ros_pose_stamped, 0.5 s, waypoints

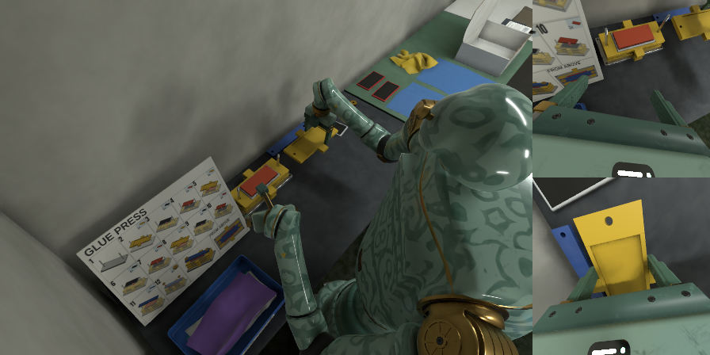R 317 -527 85, 1 0 -100, -85 53 -1, 85. L 414 -88 181, 28 -55 -78, -89 -46 1, 110. Base. Camera 315 383 992, 13 -59 -80, -98 -21 0
right_pose: {position: {x: 0.3165, y: -0.5269, z: 0.0851}, orientation: {x: -0.485, y: 0.875, z: -0.002, w: 0.003}}
right_gripper: {position: 0.0854}
left_pose: {position: {x: 0.4142, y: -0.0876, z: 0.1814}, orientation: {x: 0.809, y: -0.488, z: 0.278, w: 0.175}}
left_gripper: {position: 0.1100}
base: {forward: 0.0000, left: 0.0000, turn_left: 0.000}

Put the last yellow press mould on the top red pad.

right_pose: {position: {x: 0.3357, y: -0.5181, z: 0.1254}, orientation: {x: -0.485, y: 0.875, z: -0.002, w: 0.003}}
right_gripper: {position: 0.0658}
left_pose: {position: {x: 0.4141, y: -0.0876, z: 0.1816}, orientation: {x: 0.809, y: -0.488, z: 0.279, w: 0.175}}
